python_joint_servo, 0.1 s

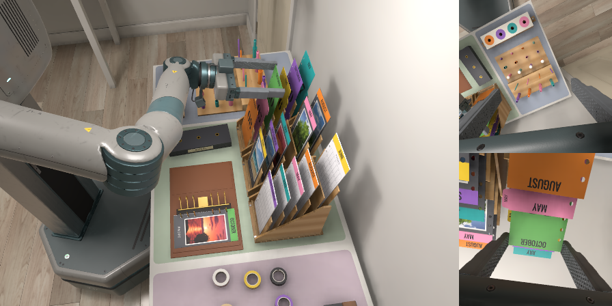R joints 77 4 -107 100 -7 -80 103, 709 159 254, 94 29 -21, -29 96 0, 94. L joints 115 68 -94 111 -74 104 -135, 503 420 420, 0 0 -100, 0 100 0, 128. Torso joints 778. Camera 745 -536 909, -14 55 -82, 98 18 -5
right.servo_j([1.340, 0.075, -1.865, 1.742, -0.121, -1.397, 1.801])
right.gripper.move(0.094)
left.servo_j([2.008, 1.183, -1.648, 1.937, -1.298, 1.814, -2.361])
left.gripper.move(0.128)
torso.move(0.778)

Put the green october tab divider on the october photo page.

right.servo_j([1.453, 0.084, -1.793, 1.795, 0.011, -1.408, 1.741])
right.gripper.move(0.091)
left.servo_j([2.010, 1.182, -1.647, 1.935, -1.296, 1.817, -2.361])
torso.move(0.776)
